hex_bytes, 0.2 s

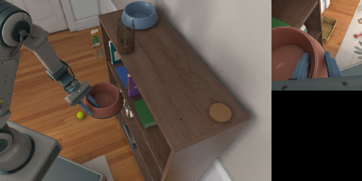R -195 800 497, 60 70 -39, -58 4 -81, 31. Camera 1280, -1 80 60, 100 1 0

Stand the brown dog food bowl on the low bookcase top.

A008326C48367F07BDFEF
